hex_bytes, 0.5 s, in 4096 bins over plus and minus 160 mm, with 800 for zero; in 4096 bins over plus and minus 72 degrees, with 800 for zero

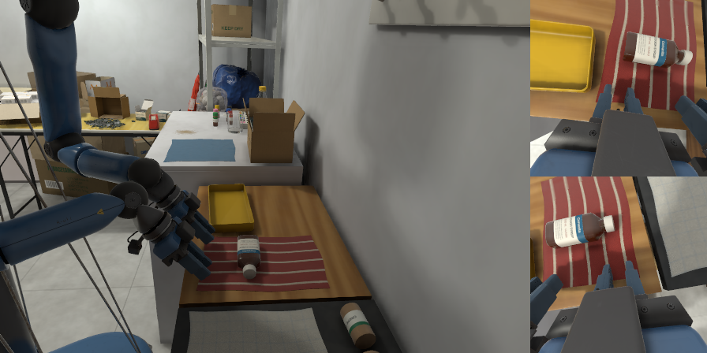R -117 505 622, 64 77 5, 7 0 -100, 26. L -127 505 757, 64 77 5, 6 1 -100, 26. Base. Camera 540, 2 40 91, 100 -4 0

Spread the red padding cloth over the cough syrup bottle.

7C97FE86F800800800B9F7B57FB85F800800800B99800800800
